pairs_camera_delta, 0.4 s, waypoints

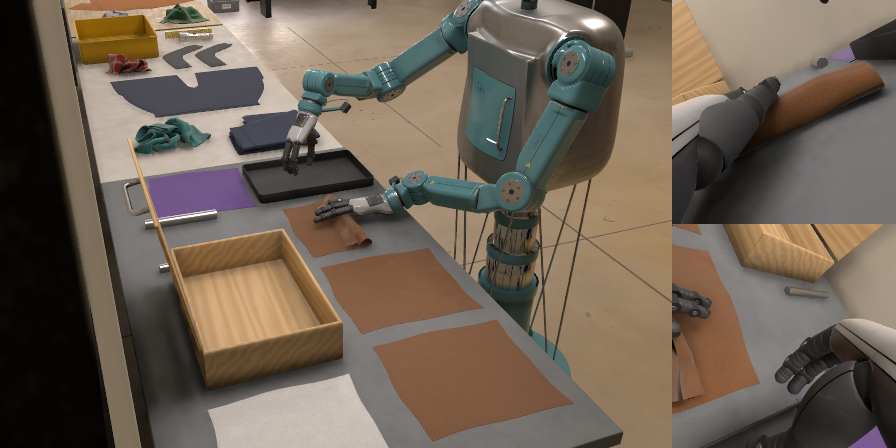R -91 -154 1904, 0 88 48, -57 40 -72, 53, tips 15 13 124, 21 81 125, 4 81 125. L 20 15 1881, -53 70 47, 78 18 60, 29, tips 56 -104 74, 27 -143 97, 4 -153 102. Base. Camera 1736, 0 -87 -48

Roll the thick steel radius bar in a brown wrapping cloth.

R: position x=+0 y=+0 z=+0 grip=+1 thumb thumb_x=+0 thumb_y=+0 thumb_z=+0 index index_x=+0 index_y=+0 index_z=+0 middle middle_x=+0 middle_y=+0 middle_z=+0 | L: position x=-2 y=+5 z=+1 rotation rx=+0.3 ry=+0.2 rz=-0.3 thumb thumb_x=+0 thumb_y=+0 thumb_z=+0 index index_x=+0 index_y=+0 index_z=+0 middle middle_x=-1 middle_y=+1 middle_z=+1
